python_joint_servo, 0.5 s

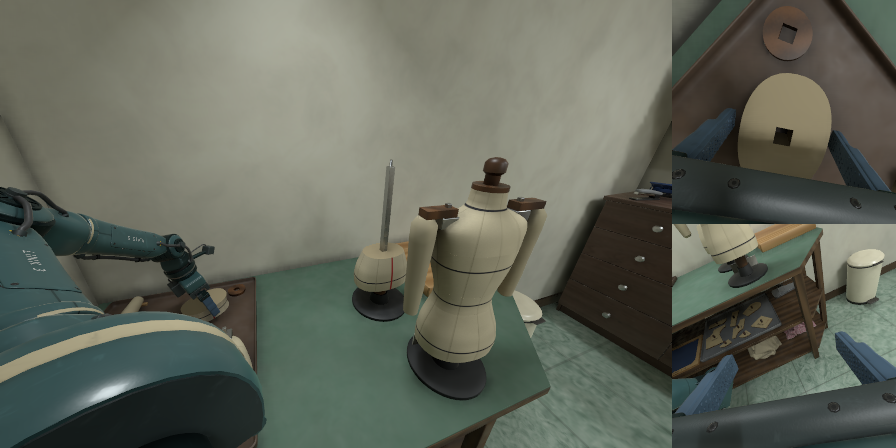R joints -23 20 45 126 -85 87 -53, 319 -315 810, 57 71 -42, 75 -66 -9, 110. L joints 37 113 -82 79 -47 44 -45, 217 708 758, 24 2 -97, 8 -100 -1, 104. Torso joints 267. Base. Head 44 23. Camera 96 64 1231, 67 64 -39, 69 -72 0
right.servo_j([-0.406, 0.357, 0.777, 2.198, -1.482, 1.523, -0.918])
right.gripper.move(0.110)
left.servo_j([0.644, 1.968, -1.428, 1.387, -0.822, 0.768, -0.787])
left.gripper.move(0.104)
torso.move(0.267)
base.move(0.000, 0.000, 0.000)
head.move(0.763, 0.400)

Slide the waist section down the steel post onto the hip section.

left.servo_j([1.114, 2.060, -1.830, 1.433, -0.524, 0.591, -1.198])
